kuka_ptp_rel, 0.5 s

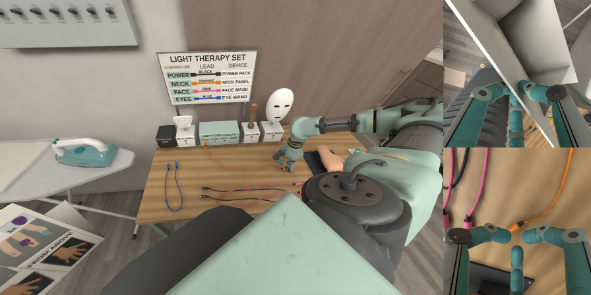R joints 60 96 -94 113 98 -73 79, 248 -538 889, -6 -3 -100, 78 -63 -3, 18, tips 0 -18 132, 14 9 132, -15 8 132. L joints 108 81 -84 120 -130 138 8, 345 425 1166, 4 1 -100, 94 34 4, 0, tips 0 9 145, 5 -4 145, -5 -5 145. Torso joints 449. Base. Head -35 48. Camera 88 -45 1483, 55 -38 -74, -57 -82 0

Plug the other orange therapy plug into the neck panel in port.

R: PTP_REL {A1 -2.82, A2 -4.08, A3 -1.90, A4 -2.80, A5 -4.81, A6 5.11, A7 1.09}
R: GRIP(13.0)
R: SET_thumb({thumb_x 0.0, thumb_y 1.5, thumb_z 0.5})
R: SET_index({index_x -1.1, index_y -0.4, index_z -0.1})
R: SET_middle({middle_x 1.2, middle_y -0.3, middle_z 0.2})
L: PTP_REL {A1 0.06, A2 0.12, A3 0.04, A4 0.14, A5 0.01, A6 0.06, A7 0.00}
L: GRIP(29.5)
